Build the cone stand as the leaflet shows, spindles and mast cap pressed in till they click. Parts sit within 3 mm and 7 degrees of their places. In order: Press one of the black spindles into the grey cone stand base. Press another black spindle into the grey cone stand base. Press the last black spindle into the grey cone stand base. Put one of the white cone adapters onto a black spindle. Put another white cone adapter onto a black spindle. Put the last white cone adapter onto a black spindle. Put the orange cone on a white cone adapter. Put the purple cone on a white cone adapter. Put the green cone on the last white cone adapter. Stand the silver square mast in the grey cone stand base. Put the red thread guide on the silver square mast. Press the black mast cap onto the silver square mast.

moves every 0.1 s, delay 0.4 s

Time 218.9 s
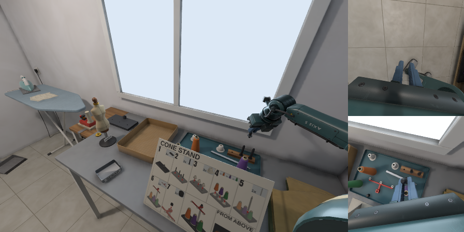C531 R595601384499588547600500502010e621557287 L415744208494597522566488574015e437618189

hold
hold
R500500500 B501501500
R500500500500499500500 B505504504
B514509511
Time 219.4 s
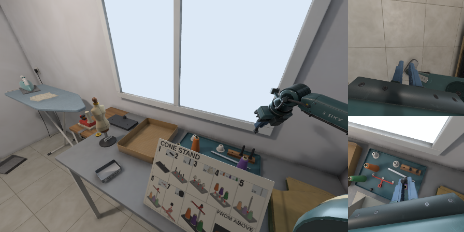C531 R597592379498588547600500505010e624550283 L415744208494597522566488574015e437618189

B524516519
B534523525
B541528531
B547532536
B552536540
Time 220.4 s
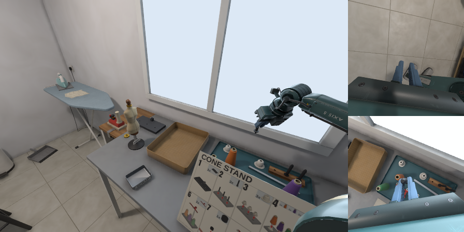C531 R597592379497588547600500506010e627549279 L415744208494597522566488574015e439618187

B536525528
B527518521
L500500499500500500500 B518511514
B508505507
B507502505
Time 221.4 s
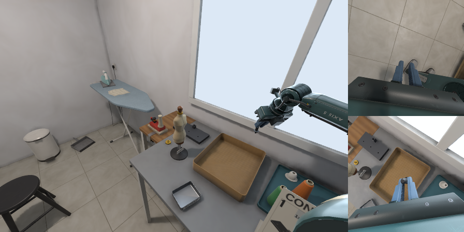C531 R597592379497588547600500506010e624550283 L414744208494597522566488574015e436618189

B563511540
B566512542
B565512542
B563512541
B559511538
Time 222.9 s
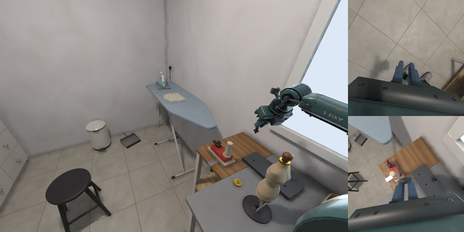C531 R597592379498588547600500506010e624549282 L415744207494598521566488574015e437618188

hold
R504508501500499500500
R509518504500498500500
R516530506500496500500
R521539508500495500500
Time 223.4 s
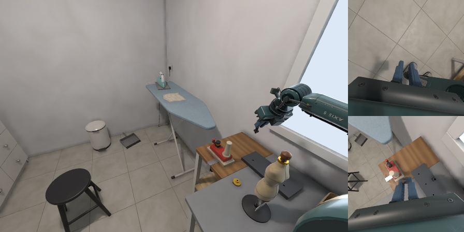C531 R597592379498588547600500506010e624549283 L415744208494597521566488574015e436618189

R523545509500493500500
R524548509500492499500
R525548509500493499500
R523548508500493500500
R518545507500494500500
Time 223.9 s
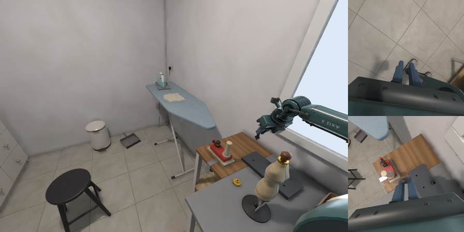C531 R604606382494588546599500512010e624551283 L415744208494597521566488574015e436618189

R514540505500496499500
R508529503
R503519501
R501510500
hold
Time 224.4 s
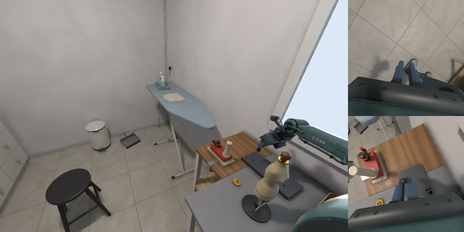C531 R615631386488588545597501525010e619564287 L415744208494597521566488574015e436618189

hold
hold
hold
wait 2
R501499500
hold
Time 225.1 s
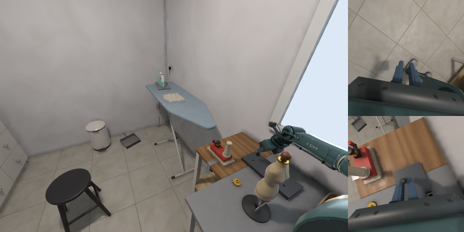C531 R616638387488589545597500525010e616570289 L415744208494597521566488574015e436618189

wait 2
R497505501
R495510502500500501500
R494516502
R494518502
R496516501
R498512501
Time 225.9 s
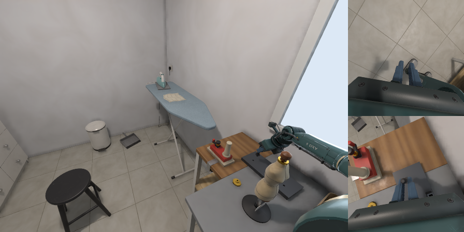C531 R616639387488588545597500525010e616570290 L415744208494597521566488574015e436618189

R500509500
R500508500
R500507500
R500506500
R500506500
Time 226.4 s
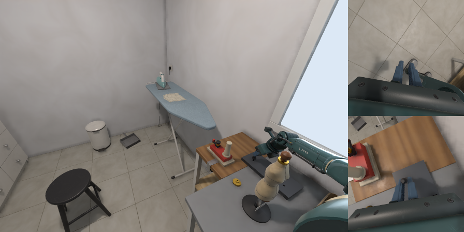C531 R614647388488588545597501525010e612575292 L415744208494597521566488574015e436618189

R500506500
R500506500
R500508500
R500511500
R500513500
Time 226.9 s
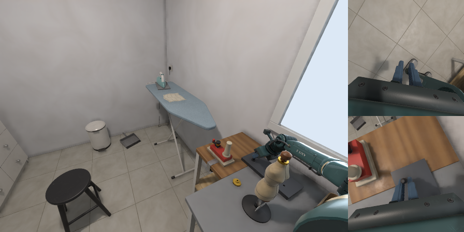C531 R614650388488588545597501525010e611577292 L415744208494597521566488574015e436618189

R500516500
R499518500
R499518500
R499517500
R499513500
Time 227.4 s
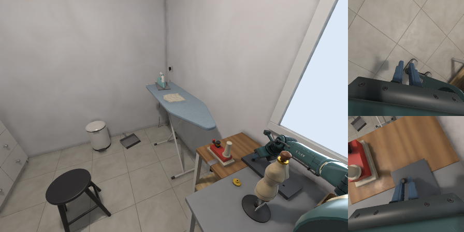C531 R615651388487588546597501525010e610578294 L415745208494597522566487574015e437618190

R499508500
R499504500
R499500500
R499499500
hold
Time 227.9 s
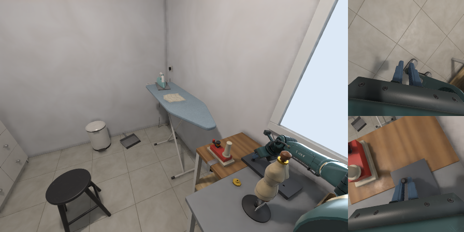C531 R615651388487588546597501525010e610578293 L415745208494597522566487574015e437618190

hold
R499499500499499500519
hold
hold
hold
R500500500
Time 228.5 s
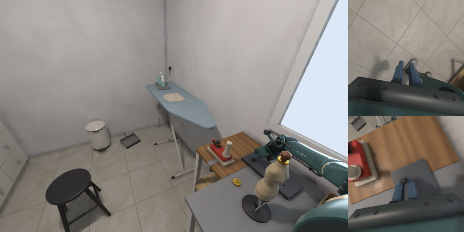C531 R614650388487588546597501525010e611577292 L415744208494597521566488574015e436618189

hold
R500496500
R500489500
R500479498500502500500
R497469495499505500500
R495463490498509500500
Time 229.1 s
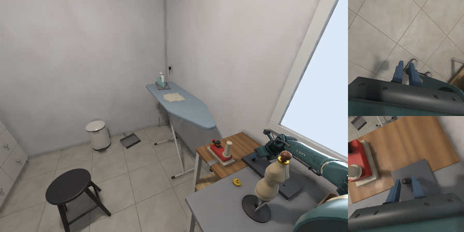C531 R614650388487588545597501526029e610577292 L415744208494597521566488574015e436618189

R493462487497513500500
R493463485497516499505
R493465485496518500500
R494468486496518501500
R494468487496518501500
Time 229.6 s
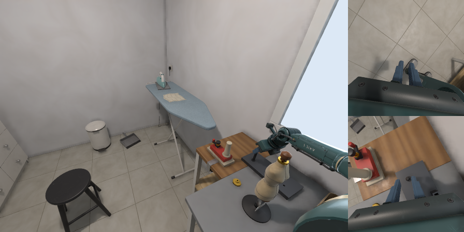C531 R613638386491589545598501519029e617568288 L415744208494597521566488574015e436618189

R494468486496518500500
R493467486496517501500
R493467486497516501500
R494469487497514501500
R495475489497511501500
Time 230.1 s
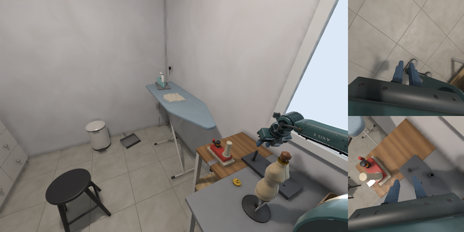C531 R610619378505592539599500488034e623555284 L415744208494597521566488574015e436618189

R496481492498508501500
R497489495
R499495498500502500500
hold
hold
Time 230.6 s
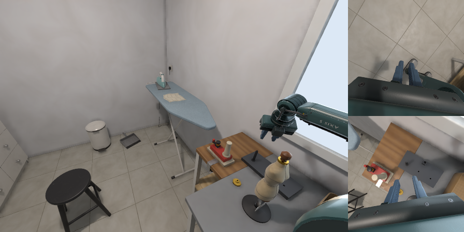C531 R607603371514594532592499462034e624550282 L415744208494597521566488574015e437618189

hold
hold
hold
R499501500
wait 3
B497500499
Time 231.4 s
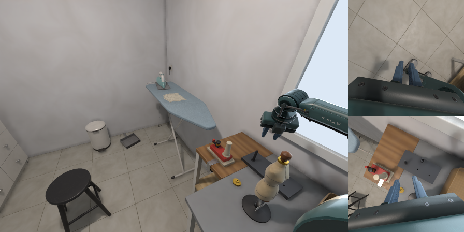C531 R606600370515594530591499458034e624549282 L415744208494597521566488574015e436618189

B489499495
B477497489
B465496483
B455495478
B447494473
B441493470
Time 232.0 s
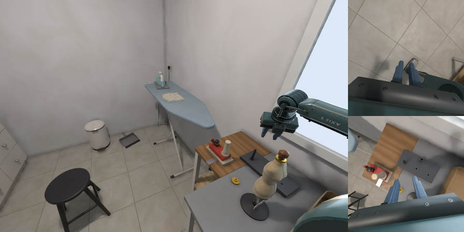C531 R606600369515594530591499458034e624549283 L415744207494598521566488574015e437618189

B436493468
B433494467
B433494467
B436494468
B441494471
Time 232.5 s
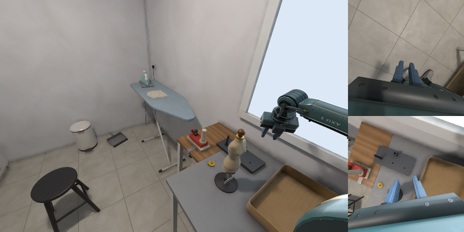C531 R606600369515594530591499458034e622549287 L415744207494598521566488574015e435618191

B448494474
B456495478
B467496483
B478497489
B490499495
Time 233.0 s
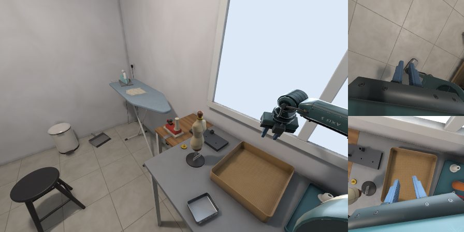C531 R606600370515594531591500458034e622549286 L415744208494597522566488574015e435618191

B494498496
B488494493
B477487487
B466482481
B457478476
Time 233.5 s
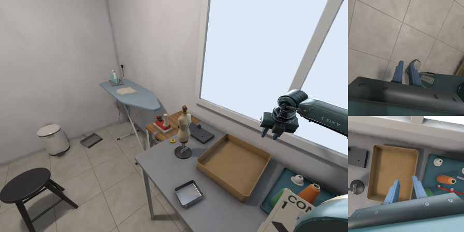C531 R606600370515594531591500458034e624549283 L415744208494597522566488574015e436618189

B449475472
B444472470
B441470467
B440470466
B441470467
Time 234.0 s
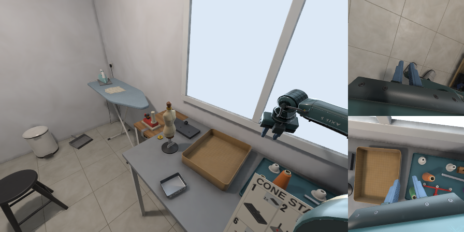C531 R606600369515594530591499458034e622549285 L415744207494598521566488574015e435618190

B443472469
B448474471
B455478475
B464482480
B474486485
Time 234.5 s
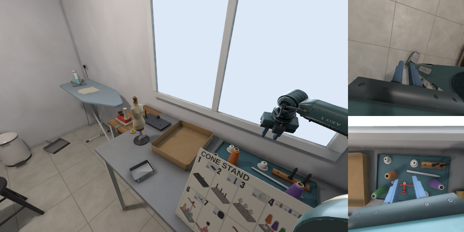C531 R606600370515594530591499458034e621549286 L415744208494597521566488574015e434618190

B484491490
hold
hold
hold
hold
